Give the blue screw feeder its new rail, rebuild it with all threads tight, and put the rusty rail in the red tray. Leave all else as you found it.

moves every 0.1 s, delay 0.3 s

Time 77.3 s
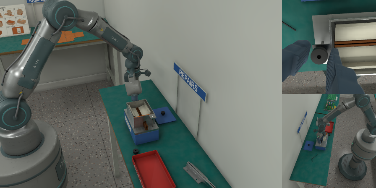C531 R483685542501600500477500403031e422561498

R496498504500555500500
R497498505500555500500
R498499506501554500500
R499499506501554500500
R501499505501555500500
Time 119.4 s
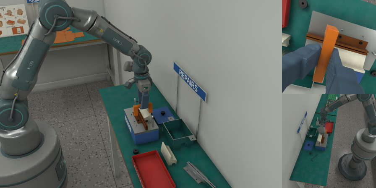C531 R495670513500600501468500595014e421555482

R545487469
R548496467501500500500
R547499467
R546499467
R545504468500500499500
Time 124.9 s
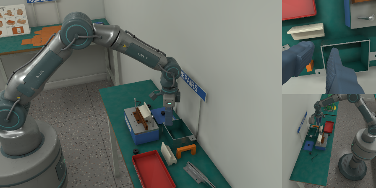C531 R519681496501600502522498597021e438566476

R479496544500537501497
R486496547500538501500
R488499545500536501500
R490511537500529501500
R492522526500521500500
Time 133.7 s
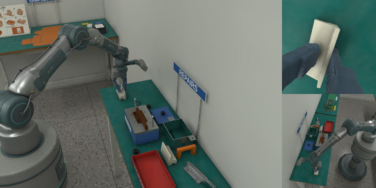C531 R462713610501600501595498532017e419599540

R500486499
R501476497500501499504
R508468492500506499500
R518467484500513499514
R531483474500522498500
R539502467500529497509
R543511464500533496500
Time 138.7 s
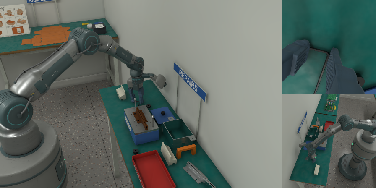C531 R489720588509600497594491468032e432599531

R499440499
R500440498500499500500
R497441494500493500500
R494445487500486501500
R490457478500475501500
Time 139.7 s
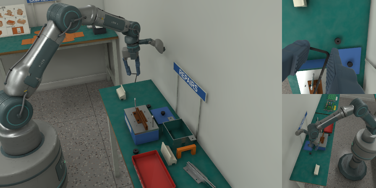C531 R485667578509600501599491511032e418565511

R485498468499462501500
R485499468500461501500
R486499468500461501500
R486499468499461501500
R485502468499461500500
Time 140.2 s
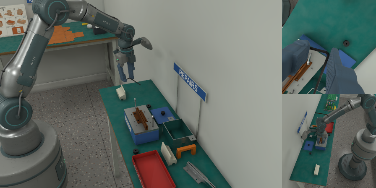C531 R477666561505600506566492575032e411555499

R485506468499461500500
R486517468499463501500
R487529470499466501500
R491543480499476500500
R495551490499488500500
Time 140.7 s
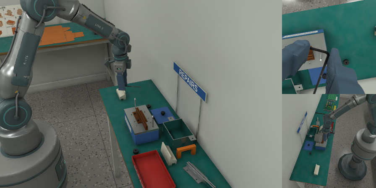C531 R469669544500600507498493600032e408550490

R498554496
R499549498500499499500
R499529499
R498508499
hold
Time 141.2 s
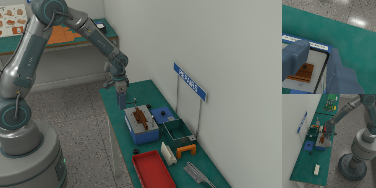C531 R466697537498600505468495595032e419559497

hold
R500501500503498500500
R500504501505497499510
hold
hold
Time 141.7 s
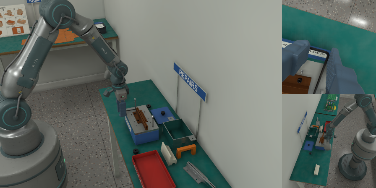C531 R466700537499600506467494594032e420560498

R499499499
hold
hold
hold
hold
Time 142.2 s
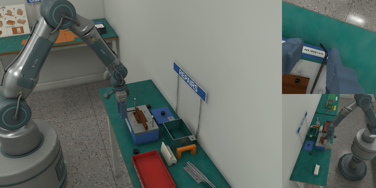C531 R466701537499600509465491593042e421560498

hold
R499499499500500500497
R499501502498501501500
R498503505495503501494
R498507505493503500500
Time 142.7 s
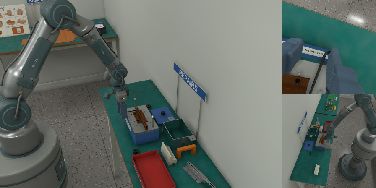C531 R466701537499600509465491593042e421560498

R498509502494501498500
R499509499
R500508497500500500484
R501504495500500500500
R502500494500500500490
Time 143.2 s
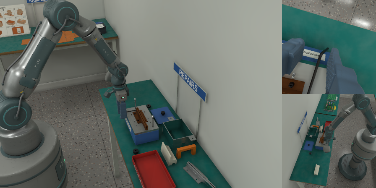C531 R465705539500600500468500595036e422564503

R501498494
R501498495500500500488
hold
R500499498
R500499498
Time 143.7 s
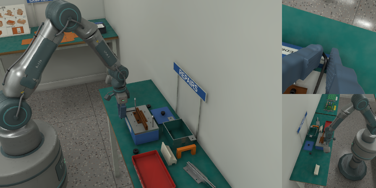C531 R466707537499600500468500595008e423564503

hold
hold
hold
R496490498498500505500
R492481495497500510500
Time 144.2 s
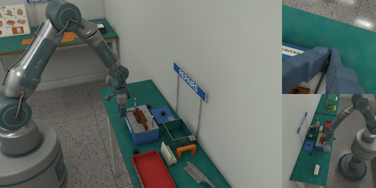C531 R466707536499600500468500595003e424564502

R486477491496500514500
R484477485495500516500
R491480479494500516500
R502484474494500515500
R510493472496500512500
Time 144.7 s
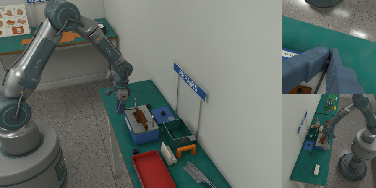C531 R462698533481598494468499595003e424563500

R514501474497500508500
R511504483498500504500
R507501494
R504494500
R505487501
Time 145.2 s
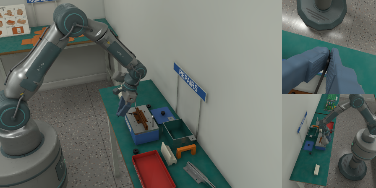C531 R466696520463592488469499595003e432568496

R508484502501500496500
R510484502502500494500
R511485503503499493500
R512485504503499492500
R514485505503500491500
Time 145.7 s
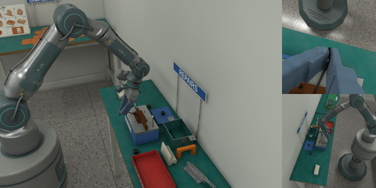C531 R469690521466593489469500595003e430566494

R517485506504500489500
R518487506504500489500
R519488506504500489500
R519491506504500489500
R517492505504500489500
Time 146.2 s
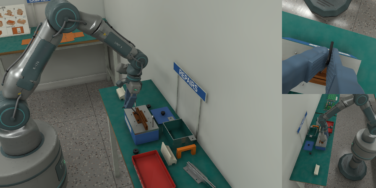C531 R478683524482598494468500595003e425560492

R513495504504500490500
R510496503503500492500
R507497502502500495500
R505498501501500497500
R501500499
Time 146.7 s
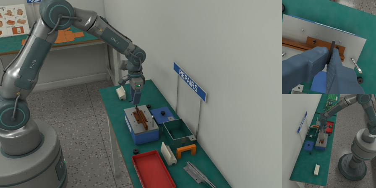C531 R486681527497600500468500595003e422557490

R497501498500500499500
R496500498
hold
hold
hold
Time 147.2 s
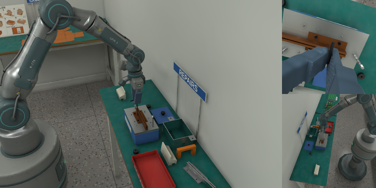C531 R487681527500600500468500595003e421557490

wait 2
R499500499
R499501499
R499502499
R499502499
R499502498
R499502498
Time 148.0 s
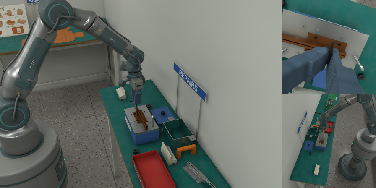C531 R486682527500600500468500595003e421557490

R499502499
R499502499
R499501499
R499499499
hold
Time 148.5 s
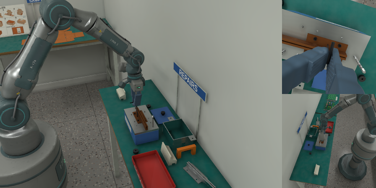C531 R486683527500600500468500595003e422558490

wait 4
R499483499
R499468500
R495461508500503501500
R491470515500506501500
R493500515500505501500
R496527509501503501500
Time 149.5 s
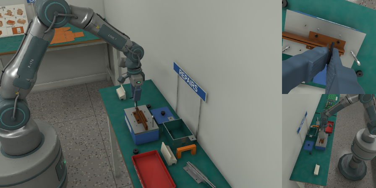C531 R486673528500600500470500595003e417554488

R498526503
hold
hold
hold
R499503499
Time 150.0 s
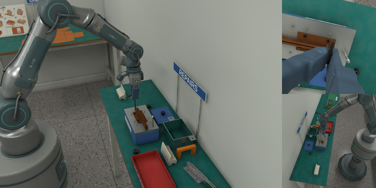C531 R484678533499600501475499597003e419557492

R498507499500500499500
R497508498
R498505498
R499502499
hold
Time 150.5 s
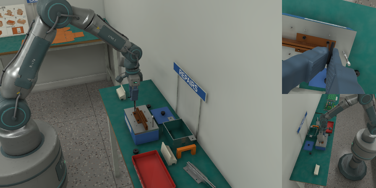C531 R483681533500600501475499597003e420557492

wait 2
R499499498
R499500498499499500500
hold
R499500499500500500500
R499500499
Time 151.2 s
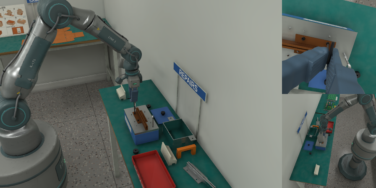C531 R483682533500600501475499597003e420558493

R499501499
hold
hold
hold
R499499498500478500500
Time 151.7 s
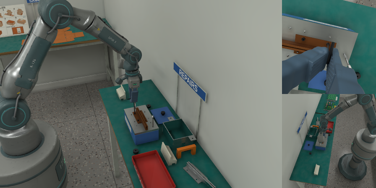C531 R483683533499600500475500597003e421558493

R500500497500456500500
R500500497500449501500
R500500498500448501500
R500500498500448500500
R500500498500448500500
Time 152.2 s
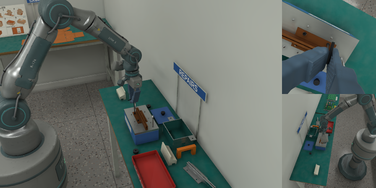C531 R483683532500600500437500578003e421558493

R500500498500448500500
R500500498499448500500
R500500499499448500500
R500500499499448500500
R501499499500448500500
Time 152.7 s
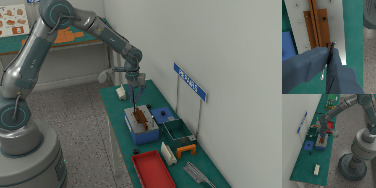C531 R483683532499600500401499489003e421558493

R501499499500448500500
R500499499500448500500
R500499500500448500500
R500499500500448500500
R499499500500452500500
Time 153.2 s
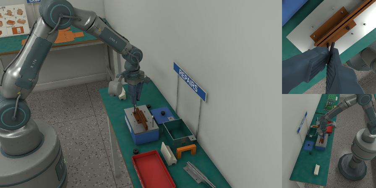C531 R484683532500600499455499411003e421558493

R499499499500470499500
hold
R499499499500499500500
hold
hold
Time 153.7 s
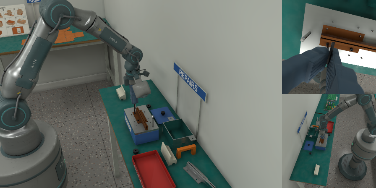C531 R484683533501600499529499404003e421558493

R499497498500503500500
R499494498500506500500
R499494498500512500500
R499495498500520500500
R499497499500536500500
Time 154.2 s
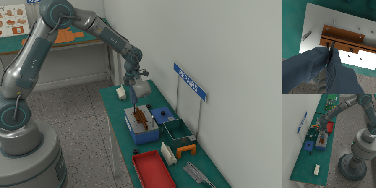C531 R484682533501600499526499403003e421558493

R499498498500550500500
R498499498500557500500
R498499498500558500500
R498499499500558500500
R498499499500558500500
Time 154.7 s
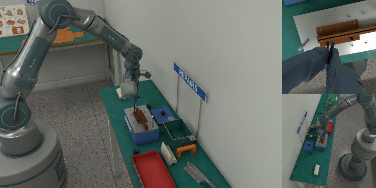C531 R484681532500600499463499407003e420558492

R498498499500558500500
R497498499500558500500
R497498499500559500500
R498499500500559500500
R499499500501559500500
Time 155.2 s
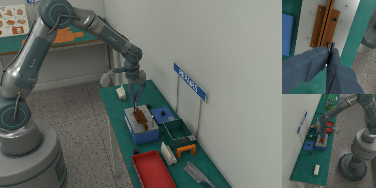C531 R483681532499600499400499492003e420558492

R499499500501558499500
R499498500500558499500
R499498501500559500500
R499499501500559500500
R500499500500558499500
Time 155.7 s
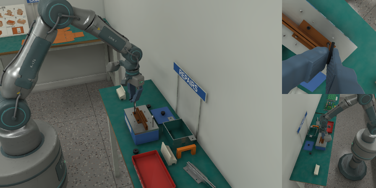C531 R483681532499600500450499586003e420557492

R500499500500558499500
R500498500500559499500
R501498499500559499500
R501498499500558499500
R500499499500558499500
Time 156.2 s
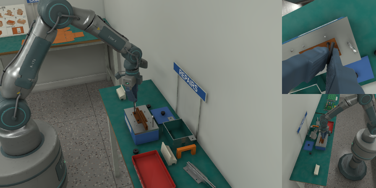C531 R483681533499600501556500583003e420557492

R500499499499556499500
R500499498499545500500
R500499498500531500500
R500499498500516500500
R499499499500505500500
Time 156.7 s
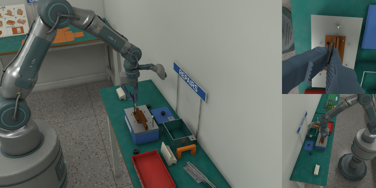C531 R484681533501600500600499490003e420558493

R499499499500501500500
hold
hold
R499499499
R500500500500501500500
